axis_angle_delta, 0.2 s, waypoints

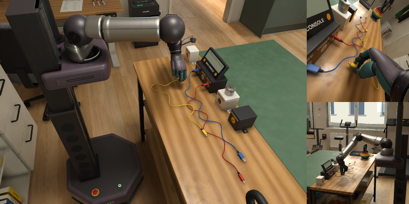R 520 17 51, 6 0 -100, -8 -100 -1, 6, tips 15 36 124, 24 59 125, 6 56 125, -10 42 56, -22 42 51. Base. Camera 103 -832 816, 21 67 -71, 96 -29 1

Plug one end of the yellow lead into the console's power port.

position: 0.0 -0.8 -0.3; rotation: -0.04 -0.01 -1.00 2.9; gripper: 0.0; thumb: 0.3 2.2 -0.9; index: -0.2 -1.1 -0.4; middle: 0.0 -1.0 -0.5; ring: 0.0 0.0 0.0; little: 0.0 0.0 0.0
base: 0.0 0.0 0.0
